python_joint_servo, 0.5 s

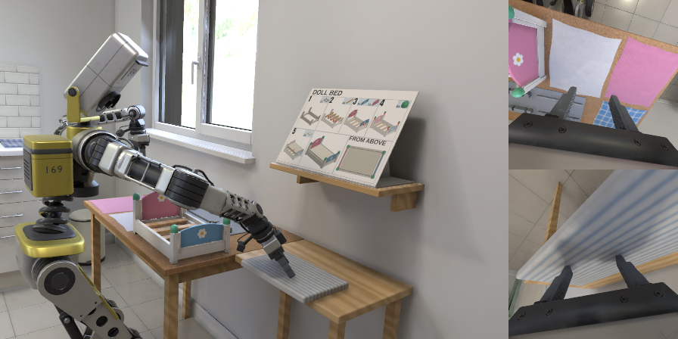R joints 66 75 -90 95 -137 49 -108, 500 -482 36, 52 -29 -80, 49 87 0, 80. L joints 110 79 -92 124 -81 99 -133, 348 320 242, 9 0 -100, -1 100 0, 60. Torso joints 365. Base. Camera -316 -1362 547, 60 78 -18, 80 -60 6
right.servo_j([1.154, 1.300, -1.578, 1.655, -2.383, 0.859, -1.886])
right.gripper.move(0.080)
left.servo_j([1.912, 1.377, -1.600, 2.166, -1.406, 1.725, -2.329])
left.gripper.move(0.060)
torso.move(0.365)
base.move(0.000, 0.000, 0.000)

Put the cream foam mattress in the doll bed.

right.servo_j([1.149, 1.477, -1.530, 1.824, -2.350, 0.769, -1.745])
right.gripper.move(0.077)
